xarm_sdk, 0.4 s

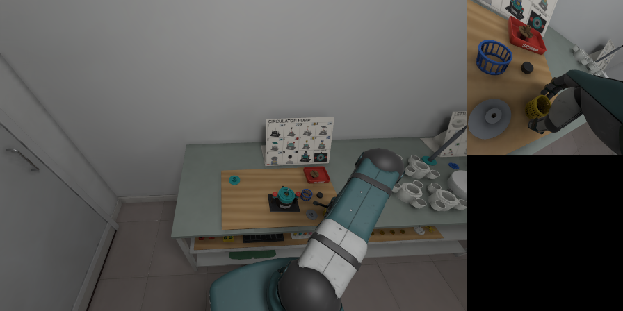R 402 -412 804, 0 0 -100, 62 -78 0, 56, tips 15 12 125, 23 82 126, 6 82 125. Camera 18 158 1739, 67 -12 -73, -18 -98 0
arm.set_servo_cartesian([401.5, -411.7, 804.0, -180.0, 0.3, 38.5])
arm.set_gripper_position(492)
arm.move_thumb(15.1, 11.6, 124.6)
arm.move_index(23.3, 82.0, 125.9)
arm.move_middle(6.2, 82.3, 125.4)

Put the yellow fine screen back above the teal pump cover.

arm.set_servo_cartesian([401.7, -412.1, 804.0, -180.0, 0.2, 38.6])
arm.set_gripper_position(392)
arm.move_thumb(15.1, 17.6, 124.6)
arm.move_index(23.3, 75.3, 125.9)
arm.move_middle(6.2, 75.1, 125.5)
